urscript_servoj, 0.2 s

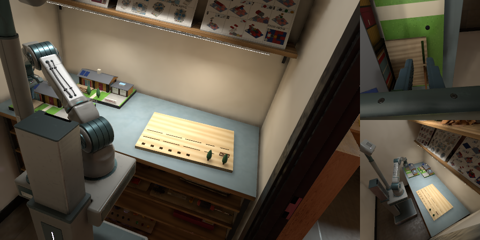R joints -68 54 -9 65 11 56 -34, 353 603 87, 0 9 -100, -100 -1 0, 21. Torso joints 547. Base. Camera -570 -437 854, 82 17 -55, 29 -94 15
servoj([-1.1842, 0.9499, -0.1513, 1.1422, 0.1953, 0.9847, -0.5864])
rq_move(206)
set_torso([0.547])
set_base([0.000, 0.000, 0.0000])

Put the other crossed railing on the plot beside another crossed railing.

servoj([-1.1699, 0.8264, -0.1776, 1.3770, 0.2115, 0.8904, -0.6688])
set_base([0.000, 0.000, -0.0004])
